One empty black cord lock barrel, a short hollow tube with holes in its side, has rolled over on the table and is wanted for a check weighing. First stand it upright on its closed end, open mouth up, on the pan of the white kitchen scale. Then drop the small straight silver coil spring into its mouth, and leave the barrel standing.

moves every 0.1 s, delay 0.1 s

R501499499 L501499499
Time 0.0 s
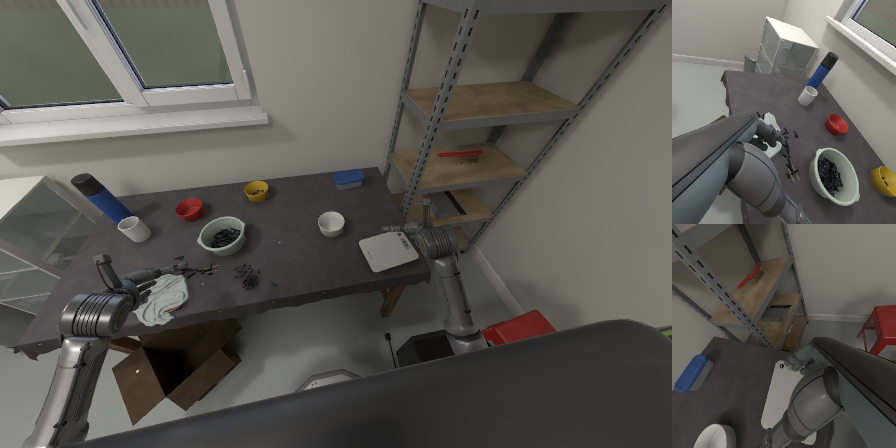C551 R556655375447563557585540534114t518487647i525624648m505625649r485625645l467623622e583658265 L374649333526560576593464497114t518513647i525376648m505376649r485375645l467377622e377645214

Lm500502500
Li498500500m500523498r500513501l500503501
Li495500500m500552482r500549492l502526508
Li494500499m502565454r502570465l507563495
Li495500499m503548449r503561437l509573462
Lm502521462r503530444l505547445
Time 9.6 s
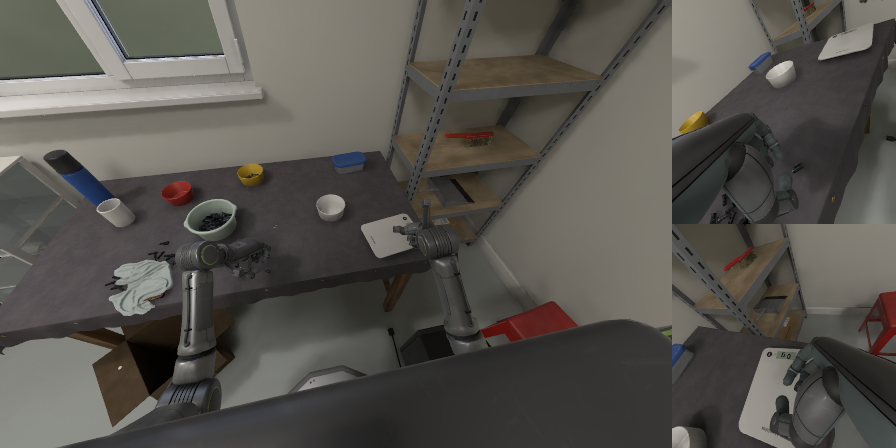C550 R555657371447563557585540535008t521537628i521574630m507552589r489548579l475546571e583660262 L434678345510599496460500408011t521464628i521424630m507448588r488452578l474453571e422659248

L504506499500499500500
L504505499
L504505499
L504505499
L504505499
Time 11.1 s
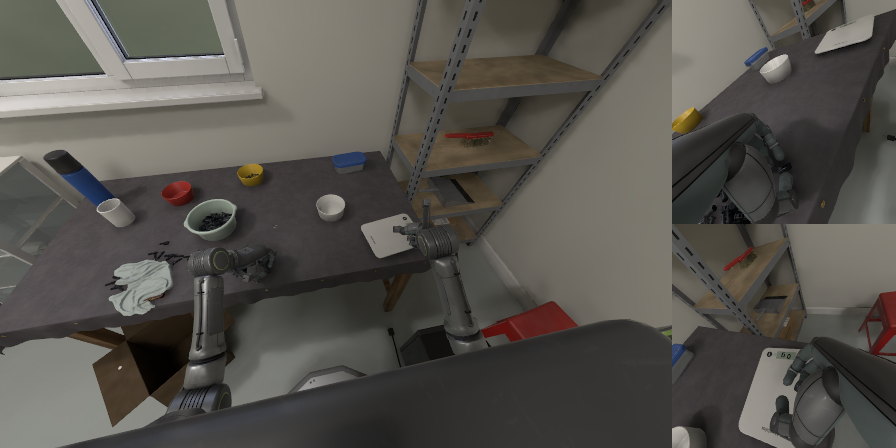C550 R558653370446563556584540535008t521537628i521574630m507552589r489548579l475546571e586656261 L440682343510599496462500408011t521464628i521424630m507448588r488452578l474453571e431655244

L500507499
L500507499
L500507499
L500499499
Lt500501501
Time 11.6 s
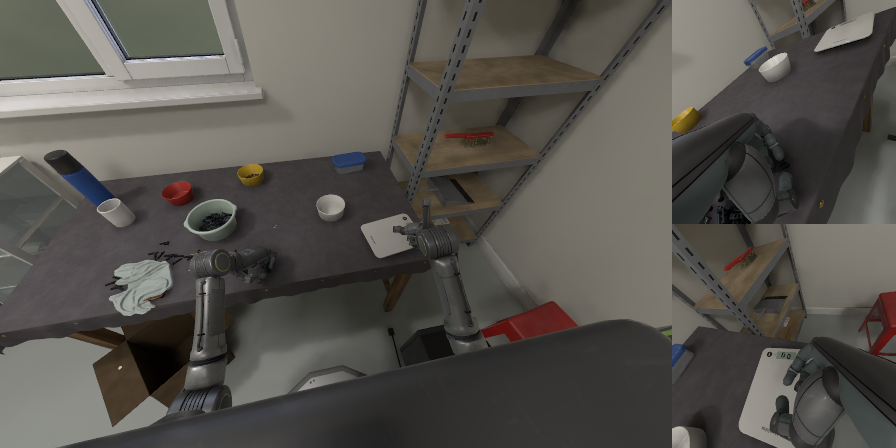C550 R558653370446563556584540536008t521537628i521574630m507552589r489548579l475546571e586656261 L441684343510599496462500408010t521464627i521424629m507448588r488452578l474453571e431656243

Li499499501
hold
hold
hold
Lt500497500i500503500
Lt500495500i501505500
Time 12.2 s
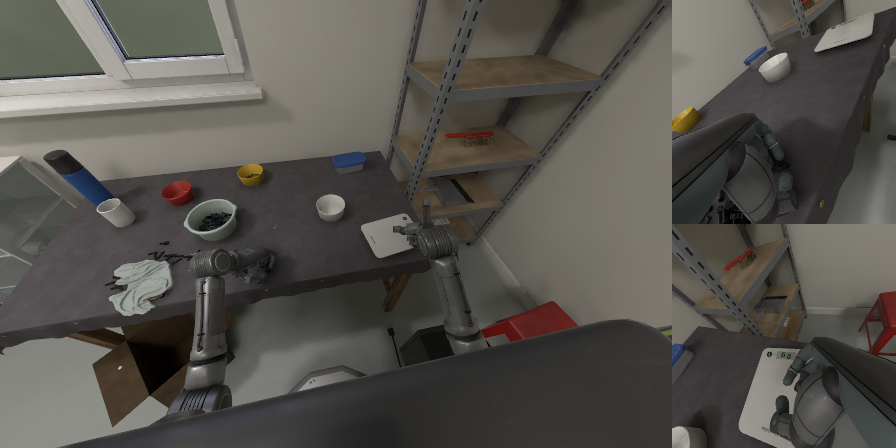C550 R558653370446563556584540535008t521537628i521574630m507552589r489548579l475546571e586656261 L441683343510599496462500408011t521464628i521424630m507448588r488452578l474453571e431656243

hold
Li501505500
Li500505500
Lt500499500i500505500
Lt500498500i500505500
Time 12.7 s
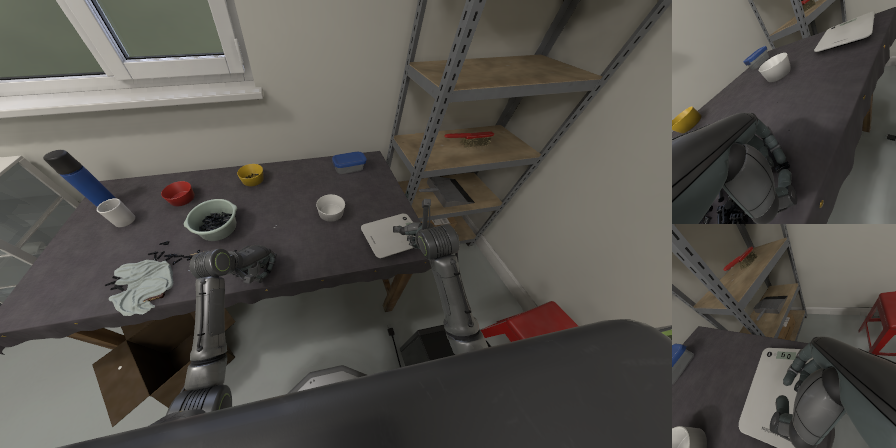C550 R558653370446563556584540535008t521537628i521574630m507552589r489548579l475546571e586656261 L441683343510599496462500408002t521459628i522431630m507449588r488452578l474453571e431656243

L499500499t500496500i501505500
Lt500496500i501505500
Lt500499499i500501499
Lt500498498i500503498m500500497r500500497l501500498
Li500503497m500500496l501500497
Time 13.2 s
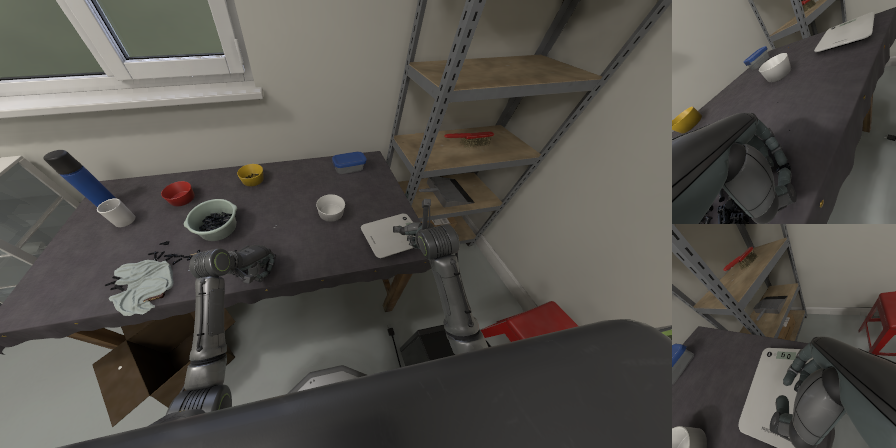C550 R558653370446563556584540535008t521537628i521574630m507552589r489548579l475546571e586656261 L440683343510599496462500408000t521458628i522434630m507449588r488452578l474453571e431656244

Lt501496498i501504498r500500496
L500499499m500500496r500500496l501500497
hold
Lt500496499m500500496r500500497l501499497
Lm500500496r500499497l500499497
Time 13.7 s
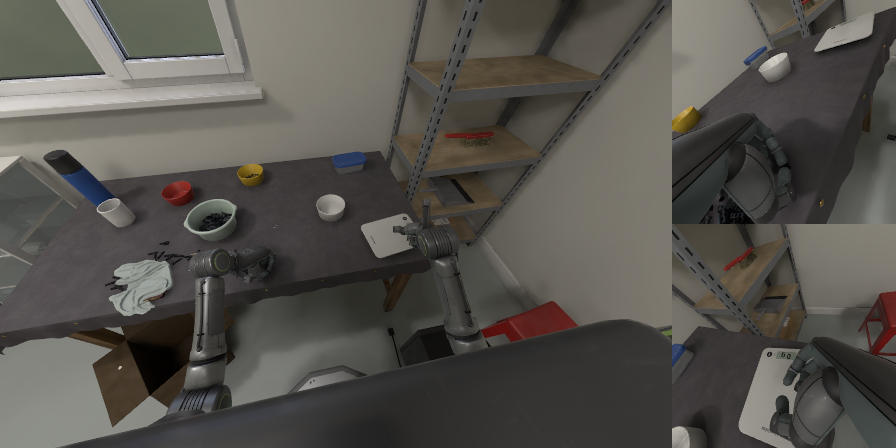C550 R558653370446563556584540535008t521537628i521574630m507552589r489548579l475546571e586656261 L440683343510599496462500408000t521457627i523435629m507448582r488452573l475453566e431656243

L500500499
Lm500499497r500499498l500499498
hold
Lm500499498r499499498l500499498
L500498499
L500496499
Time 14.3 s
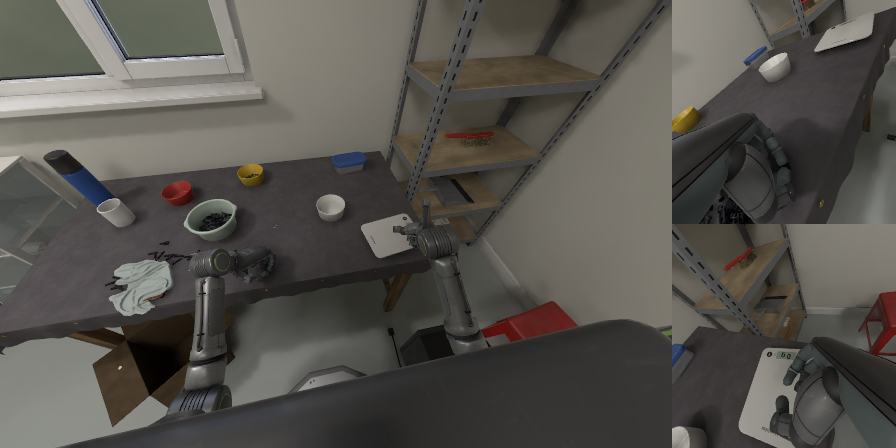C550 R558653370446563556584541535008t521537628i521574630m507552589r489548579l475546571e586656261 L440683343510599496462500408000t521457627i523435629m508447577r488451569l474451562e431656243

L500492499t501497499r500498499
L500489499
L500486499
L500485499
L500487500
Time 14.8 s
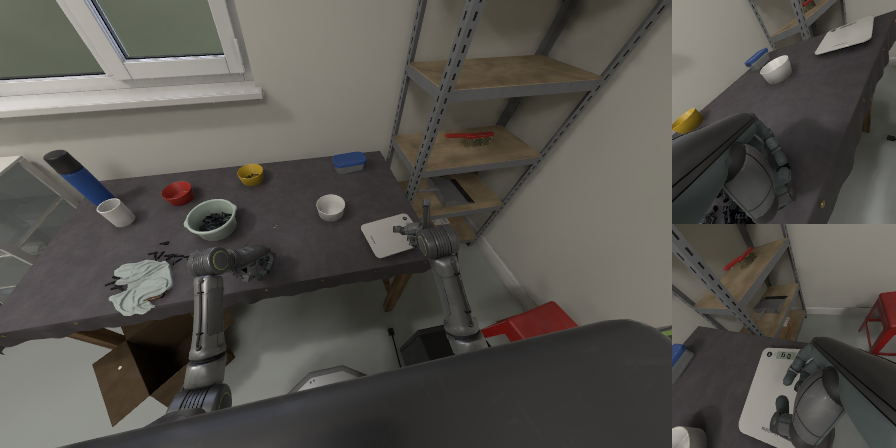C550 R558653370446563556584540535008t521537628i521574630m507552589r489548579l475546571e586656261 L441680343510599496462500408000t521457627i523435629m508447577r488449568l474451562e431655244

L499491500
hold
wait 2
L500499499
hold
L501495503500499500500
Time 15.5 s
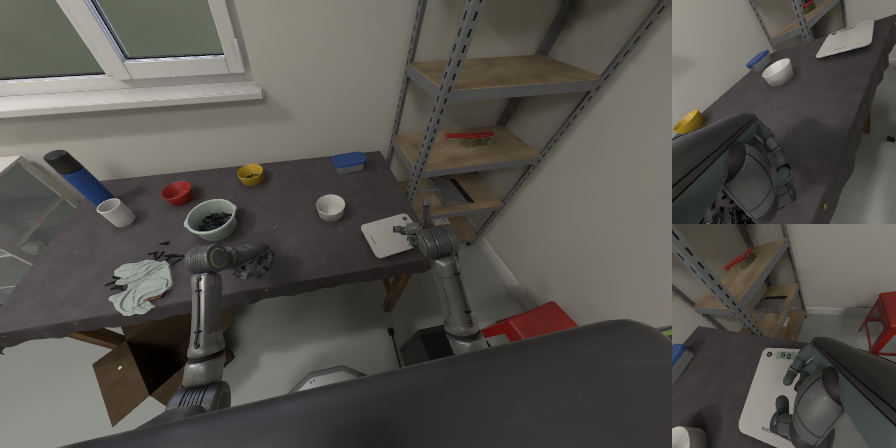C550 R558653370446563556584540535008t521537628i521574630m507552589r489548579l475546571e586656261 L440677343510599496462500408000t521457627i523435629m508447577r488449568l474451562e430655245

L503487511500497500500
L506478523500494499500
L510473538500491499500
L513473550500488499500
L516476560500485499500
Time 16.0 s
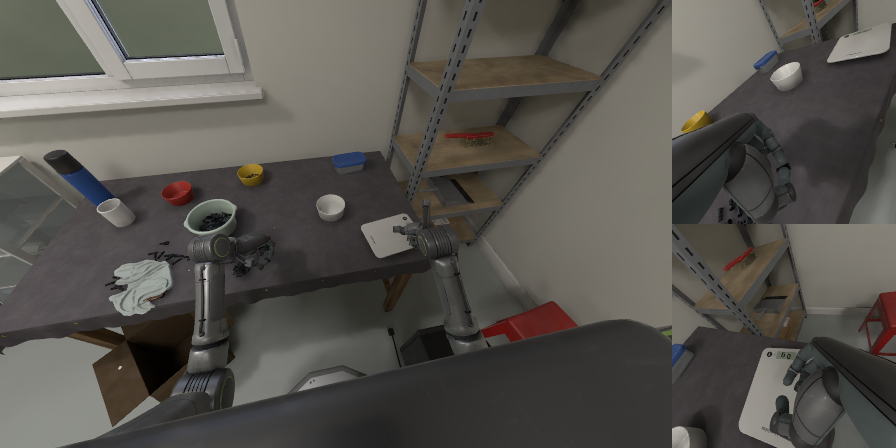C550 R555657371447563557585540535008t521537628i521574630m507552589r489548579l475546571e583660262 L439676353511599496467500406000t521457627i523435629m508447577r488449568l474451562e428658253

L517481565501483498500
L518486569501481498500
L518491570501480498500
L519495570501480499500
L519498570501480499500
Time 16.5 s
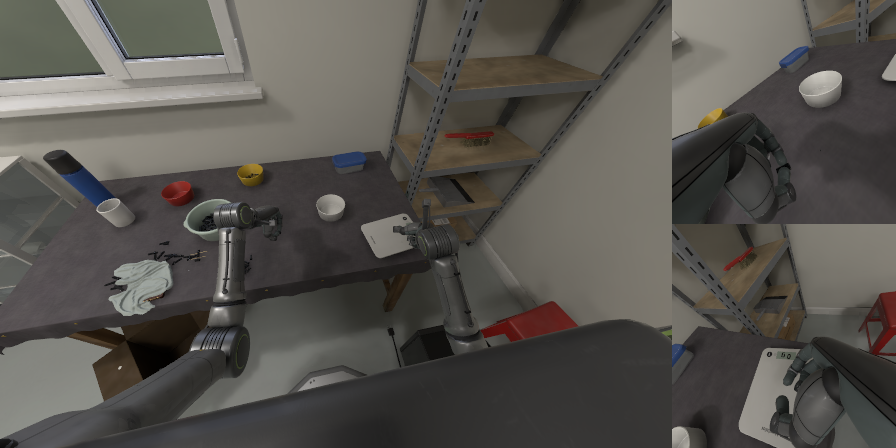C550 R558653370446563556584540535008t521537628i521574630m507552589r489548579l475546571e586656261 L450666380514599498493499400000t521457627i523435629m508447577r488449568l474451562e438643276

L519501570501480499500
L518506568502481498500
L516512563502483498500
L514519554502485499500
L509531539502487499500
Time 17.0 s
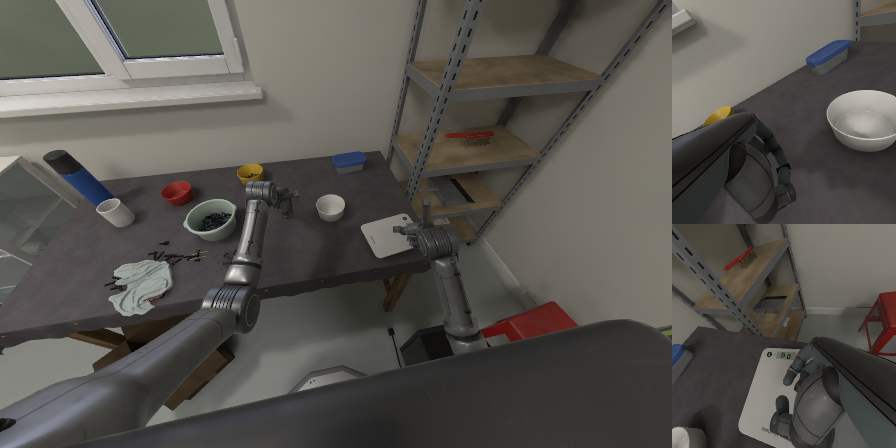C550 R558653369446563556584540535008t521537628i521574630m507552589r489548579l475546571e586656260 L456668404517599502516499401000t521457627i523435629m508447577r488449568l474451562e442631291

L506539523502489500500
L502540509501492500500
L500532502
L500520499
hold
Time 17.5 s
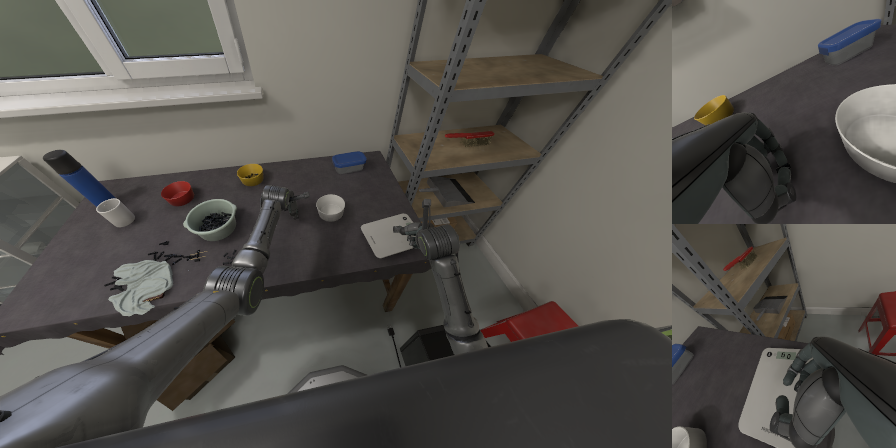C550 R558653369446563556584541535008t521537628i521574630m507552589r489548579l475546571e586656260 L458682412516599504527499404000t521457627i523435629m508447577r488449568l474451562e444623299

hold
hold
hold
hold
hold
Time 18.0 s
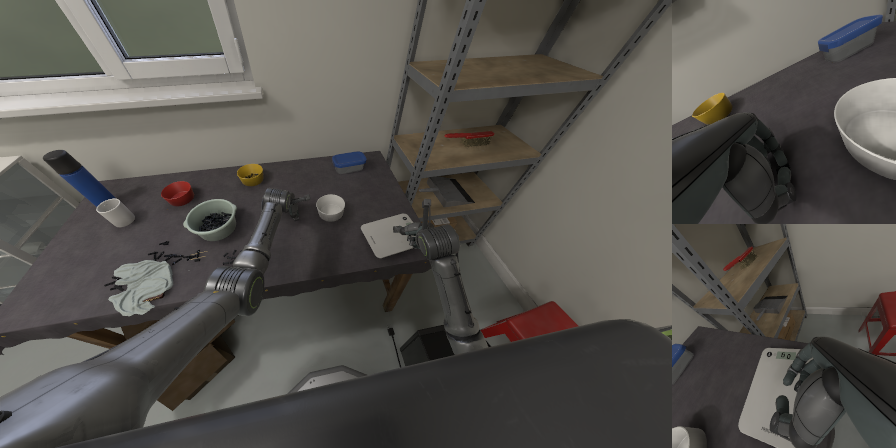C550 R558653369446563556584541535008t521537628i521574630m507552589r489548579l475546571e586656260 L458683412516599504528500404000t521457627i523435629m508447577r488449568l474451562e445623299

hold
Lt501498499i500503499
Lt500499500i500501500
Lt500501500i500499500
hold
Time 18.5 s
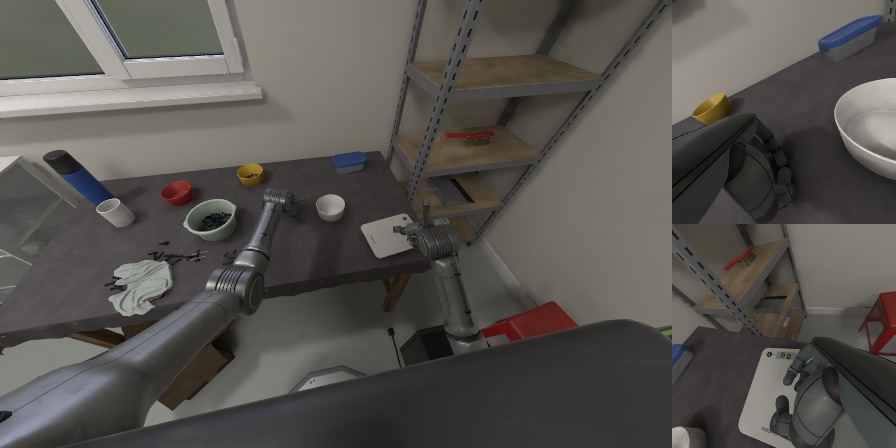C550 R558653369446563556584541535008t521537628i521574630m507552589r489548579l475546571e586656260 L458683412516599505528500404000t521457628i522435630m508447577r488449568l474451562e445623299

L499499499t500501500i500498500
Lt500502500
Lt500504500i500496500
Lt500506500i499493500m500501504r500502503l500501502
Lt500504500m500501507r500503504l501503504
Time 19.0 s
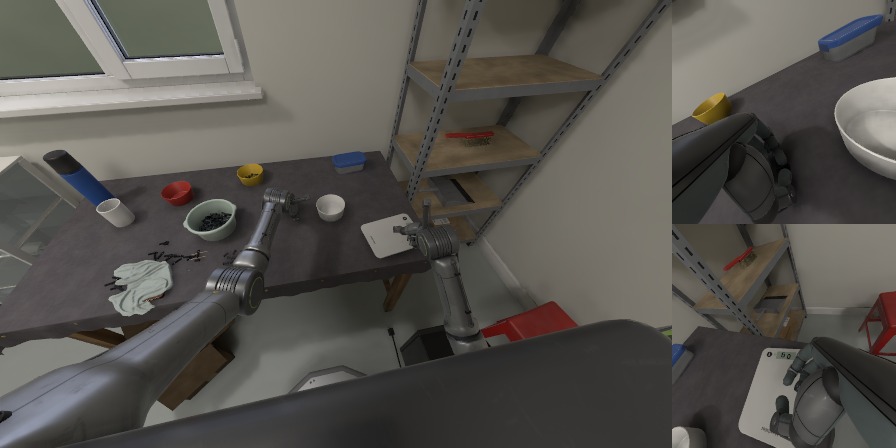C550 R558653369446563556584541535008t521537628i521574630m507552589r489548579l475546571e586656260 L458683412516599504528500404005t521461628i522430630m508447577r488450568l474451562e445623299

Lt500501500m500501508r500501503l501502506
L499497499m500500507r500503504l500500504
L499494499m500500505r500502504l500500504
R497499500 L499490499r500502504l500500503
R487499505500497498500 L500485498
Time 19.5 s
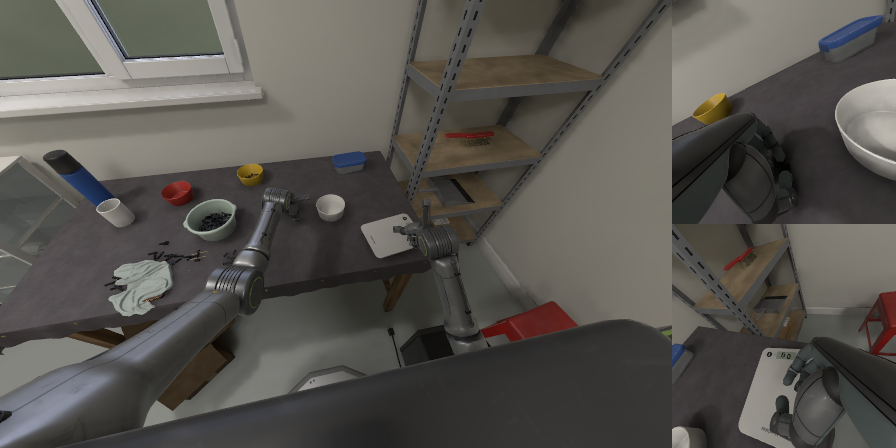C550 R558653369446563556584541535008t521537628i521574630m507552589r489548579l475546571e586656260 L458682412516599505528500404008t521462628i521426630m508448587r488454575l474453569e445623299

R474500511501493496500 L500481496500500499500r500499502l501500502
R457500520501487493500 L500477489500501498500
R444502526502481490500 L500475479500503496500r500499502
R437502529502476487500 L500474465500506493500
R435502530502473486500 L501474454499509491500
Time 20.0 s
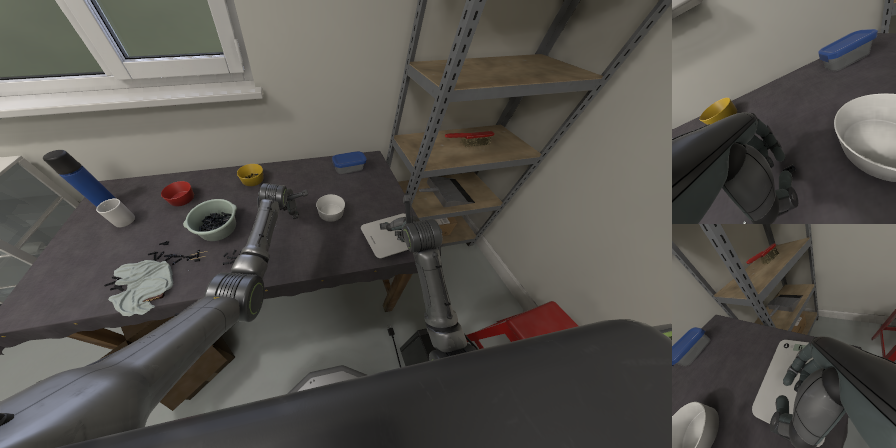C550 R543654377443567547580532551008t521537628i521574630m507552589r489548579l475546571e570656266 L458674407520598505526499403007t521462628i521426630m508448588r488453578l475453571e444628294

R434502531502470484500 L502476442500512489500
R432503532503467483500 L502479434501514487500
R430505533503465481500 L503484427504515485500
R430506533503464481500 L503488424506516484500
R430507533503464481500 L503493422509517484500
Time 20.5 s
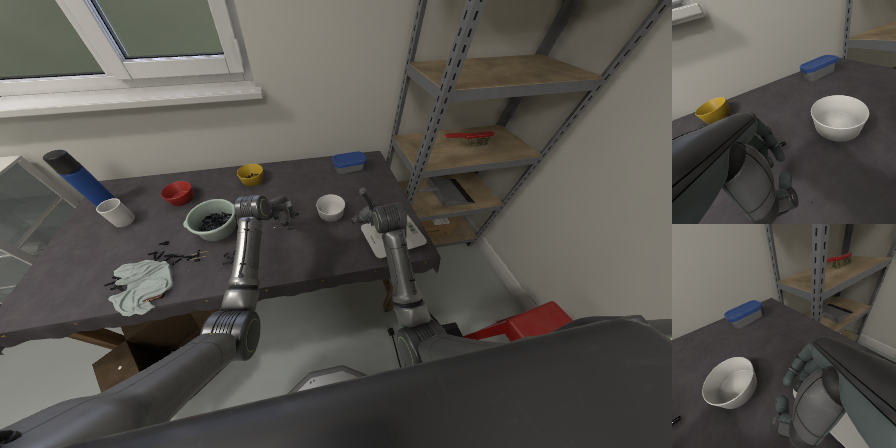C550 R516657388444579524555514582008t521537628i521574630m507552589r489548579l475546571e553651280 L461666383536593504509500400007t521462628i521426630m508448588r488453578l475453571e442643274

R430509533504463481500 L503496421512517485500
R430511532504463481500 L503499420515516486500
R429514532504463481500 L504502420517514487500
R430517532503465481500 L504505420519512488500
R431520531503467483500 L504508422520511490500
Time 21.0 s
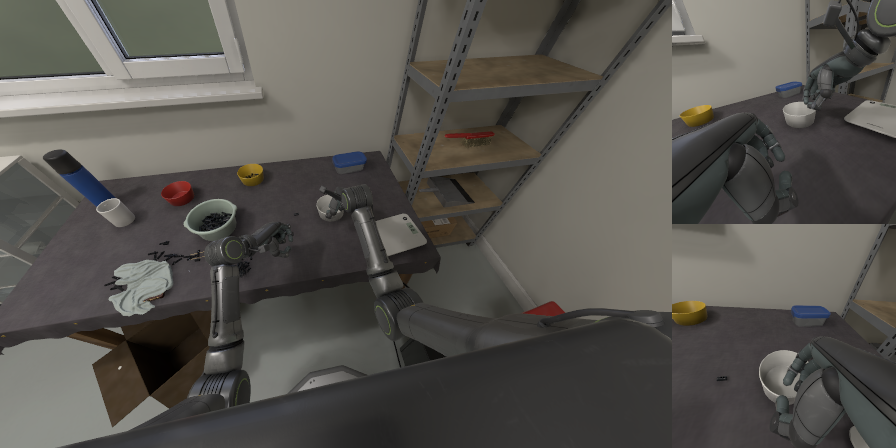C550 R487667402460592503512502599008t521537628i521574630m507552589r489548579l475546571e537645299 L460669355553584512490521403007t521462628i521426630m508448588r488453578l475453571e437660245

R437523528503471485500 L504511427520509492500
R445526524503475487500 L504514433518506494500
R453528520502480489500 L504517438517505495500
R462529516502485492500 L504523440516504496500
R471529512502490495500 L504528443516503496500
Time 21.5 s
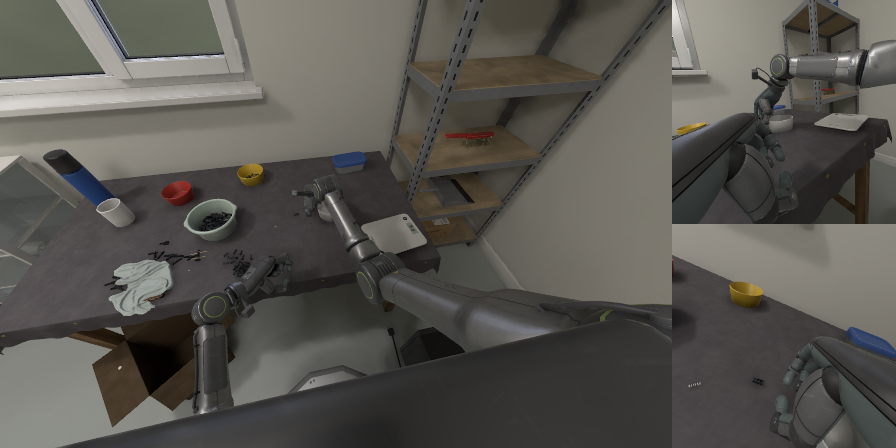C550 R466677412478597494478501597008t521537628i521574630m507552589r489548579l475546571e526630314 L462674330561575527484545412007t521462628i521426630m508448588r488453578l475453571e442662213

R483521507 L503531452513502497500
R492512504501497499500 L503528464509501498500
L502520478
R501501501
hold
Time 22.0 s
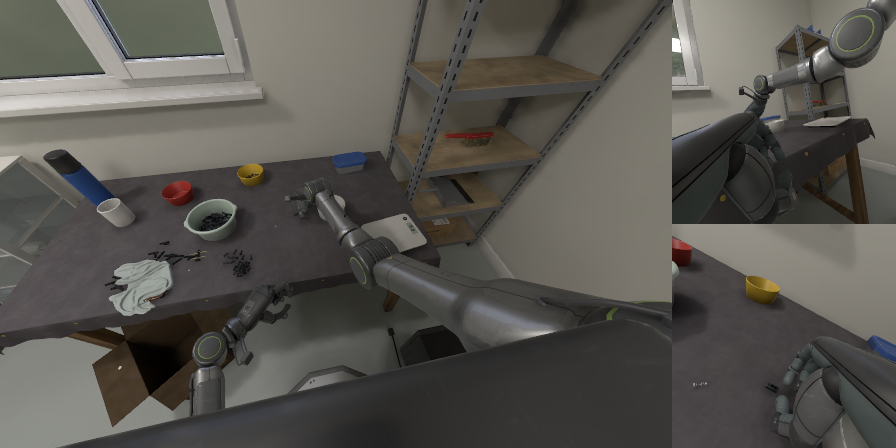C550 R461683414481598494472500596008t521537628i521574630m507552589r489548579l475546571e523625319 L463684317563569535484556419007t521462628i521426630m508448588r488453578l475453571e445660198

hold
hold
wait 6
R499499500500501500500
R497500500
R494500500500501501500
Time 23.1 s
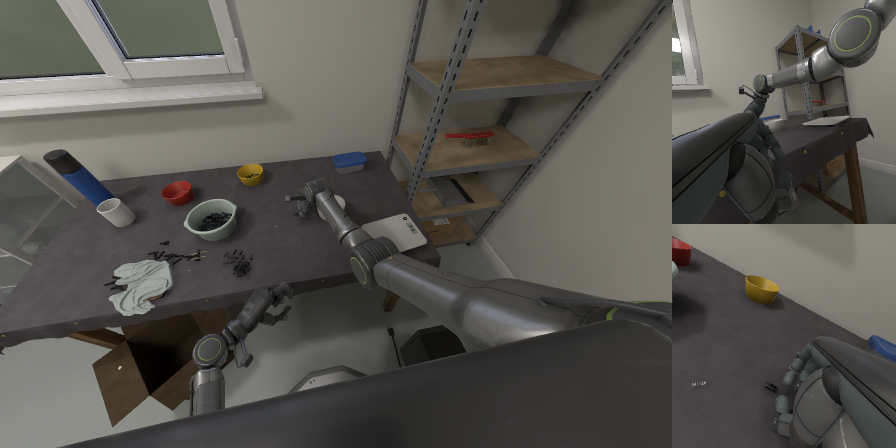C550 R461683414480598494473500596008t521537628i521574630m507552589r489548579l475546571e523625319 L463684316563569535483556419007t521462628i521426630m508448588r488453578l475453571e444660198

R494501500500501501500
R494501501
R494501501501502500500
R495502500
R495502500 L501499499
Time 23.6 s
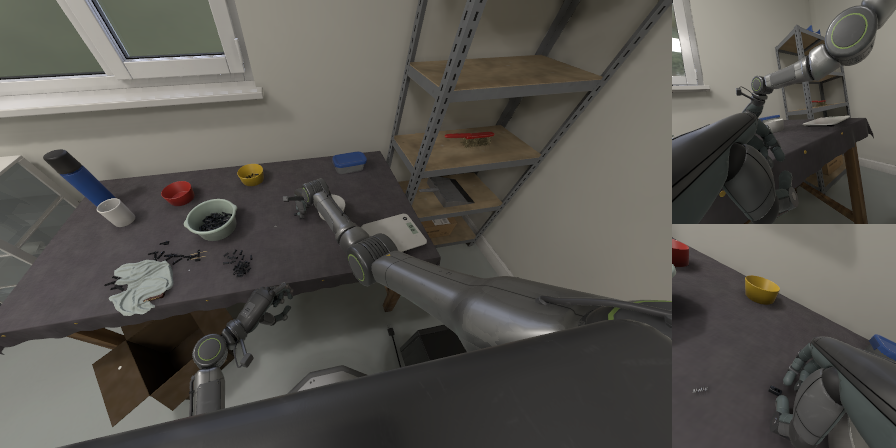C550 R459684415480598494474500597008t521537628i521574630m507552589r489548579l475546571e522623320 L463684316563569535483556419007t521462628i521426630m508448588r488453578l475453571e444660198

R497504499
R499504499
R500505499
R501506499
R501506499
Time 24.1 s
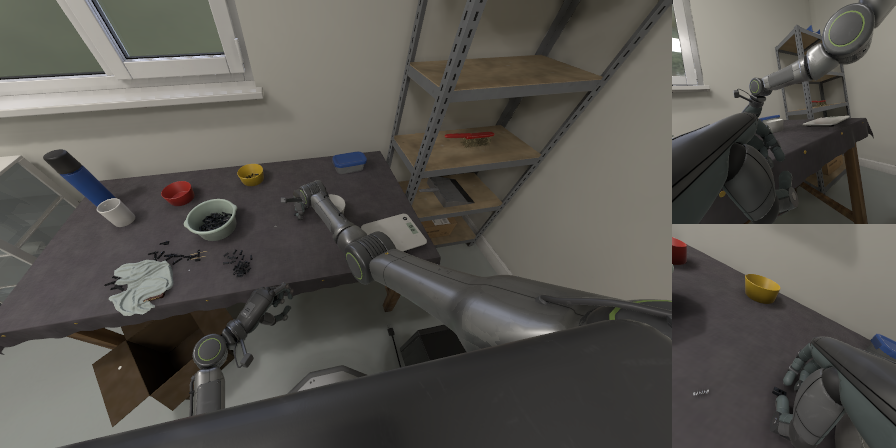C550 R458686415480598495475500597008t521537628i521574630m507552589r489548579l475546571e521622320 L463684316563569535483556419007t521462628i521426630m508448588r488453578l475453571e445660198

R501506499
R501506499
hold
R501499499
Ri500501500
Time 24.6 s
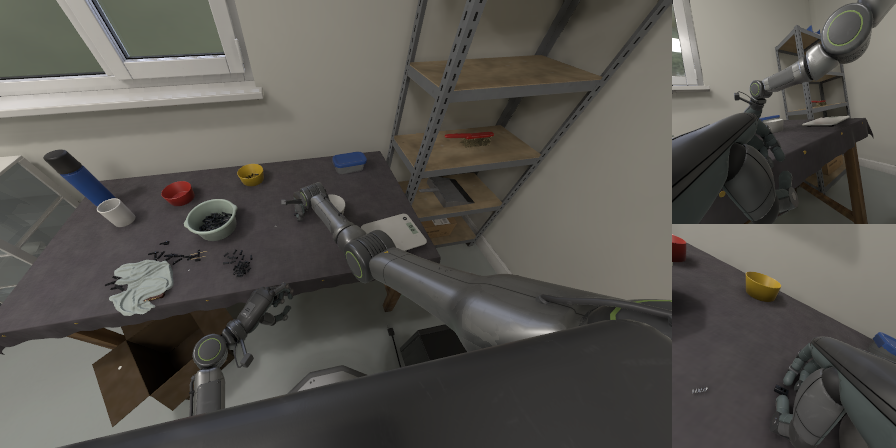C550 R458688415480598495475499597008t521537627i521574629m507552589r489548579l475546571e520621321 L463684316563569535483556419007t521462628i521426630m508448588r488453578l475453571e445660198

hold
Rt499500501
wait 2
Ri500499500
Rt500504500i500496500
Ri500495500
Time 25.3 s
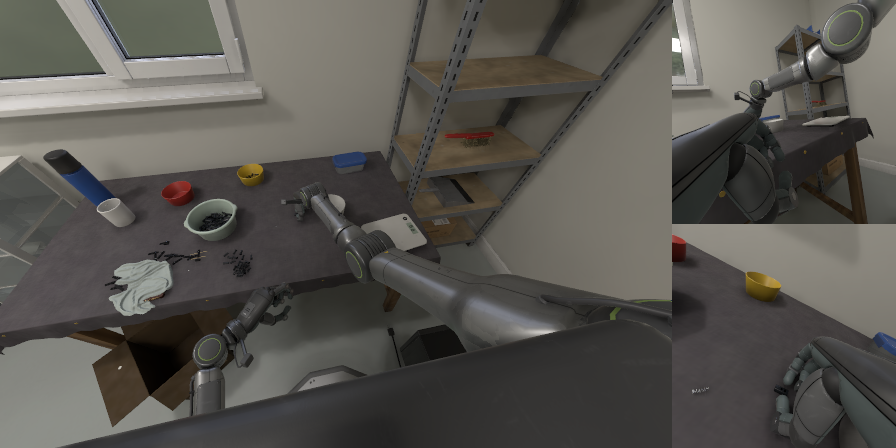C550 R458688415480598495475500597007t521538628i521574630m507552589r489548579l475546571e521621321 L463684316563569535483556419007t521462628i521426630m508448588r488453578l475453571e445660198

Ri500495500
Rt500502500i501495500
Rt500502500i501495500
Rt500502500i501495500
Rt500499500i499500500
